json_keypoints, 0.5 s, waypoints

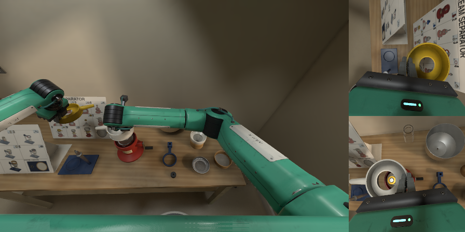R 557 234 267, 53 8 -84, 15 -99 1, 3. L 554 589 303, 10 48 -87, 98 -18 1, 4. Base. Camera 136 5 763, 70 0 -72, 1 -100 0
{"right": {"points": [492.7, 225.4, 368.4, 555.1, 246.0, 267.2, 558.6, 222.8, 267.4]}, "left": {"points": [541.6, 531.6, 408.2, 565.5, 586.7, 303.6, 541.7, 591.0, 303.3]}, "base": [0.0, 0.0, 0.000]}

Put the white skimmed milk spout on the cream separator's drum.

{"right": {"points": [492.0, 225.3, 324.7, 554.6, 245.0, 223.7, 557.7, 224.9, 223.8]}, "left": {"points": [541.5, 530.7, 408.3, 563.2, 586.0, 303.6, 543.5, 589.7, 303.4]}, "base": [0.1, -0.2, 0.000]}
